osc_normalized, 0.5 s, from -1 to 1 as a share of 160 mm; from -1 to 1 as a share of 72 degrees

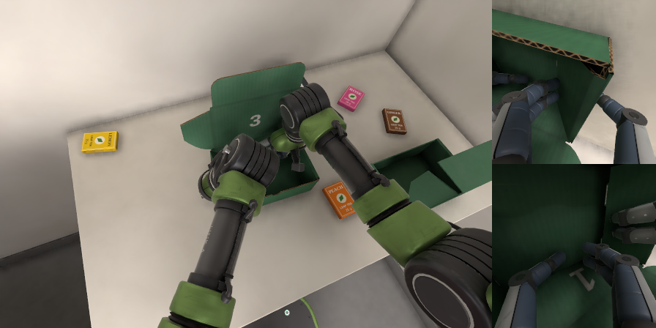R 545 -82 29, 8 51 -85, -7 86 51, 25, tips 0 -21 145, 12 21 147, -12 21 146. L 500 16 39, 35 -22 -91, -11 95 -28, 44, tips 0 32 146, 12 -28 147, -12 -30 146. Base. Camera 245 84 636, 44 -19 -88, -28 -96 6

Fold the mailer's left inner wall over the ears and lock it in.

[0.000, 0.000, 0.000, 0.000, 0.000, 0.000, 0.18, 0.000, 0.000, 0.000, 0.000, 0.000, 0.000, 0.000, 0.000, 0.000, 0.001, 0.008, -0.019, 0.001, -0.002, -0.001, 0.34, 0.000, 0.005, 0.004, 0.000, -0.019, 0.007, 0.000, 0.029, 0.001, 0.000, 0.000, 0.000]
